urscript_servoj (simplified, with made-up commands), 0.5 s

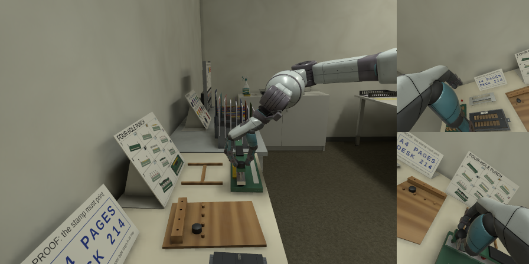R joints 103 71 -90 125 43 -71 79, 653 -319 122, 1 1 -100, 97 -25 0, 23, tips 21 34 153, 34 78 155, 9 77 154. L joints 136 41 -71 99 76 -103 61, 724 149 590, 0 0 -100, -99 -12 0, 119, tips 22 14 152, 30 -130 154, 6 -130 154. Torso joints 449. Camera 868 541 479, -7 -96 -26, -100 8 -4
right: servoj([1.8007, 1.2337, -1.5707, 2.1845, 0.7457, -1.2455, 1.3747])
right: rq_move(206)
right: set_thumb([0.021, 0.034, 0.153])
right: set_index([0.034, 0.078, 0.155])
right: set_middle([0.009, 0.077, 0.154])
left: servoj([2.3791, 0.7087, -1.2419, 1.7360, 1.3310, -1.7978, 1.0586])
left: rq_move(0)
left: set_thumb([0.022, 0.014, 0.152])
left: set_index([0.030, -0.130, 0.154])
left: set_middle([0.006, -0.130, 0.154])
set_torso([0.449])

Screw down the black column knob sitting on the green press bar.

right: servoj([1.7659, 0.9873, -1.4999, 2.0678, 0.8686, -1.9229, 2.2272])
right: rq_move(239)
right: set_thumb([0.022, 0.039, 0.152])
right: set_index([0.034, 0.077, 0.154])
right: set_middle([0.009, 0.075, 0.154])
left: servoj([2.3788, 0.7076, -1.2421, 1.7369, 1.3309, -1.7981, 1.0604])
